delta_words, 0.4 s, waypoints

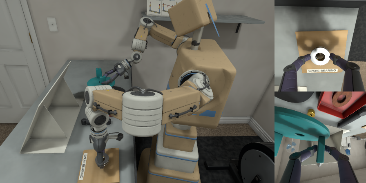R -177 483 848, -79 50 -35, 41 0 -91, 11, tips 0 -13 145, 0 14 146. L -120 610 433, 0 100 0, 11 0 -99, 48, tips 0 33 145, 0 -32 146. Base. Camera 653, 2 54 84, 100 -4 0

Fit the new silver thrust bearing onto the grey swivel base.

R up 1 tipaway 0 close 11t500532478i500455469 L left 33 up 36 away 142 cw 16 close 14t500484496i500523494
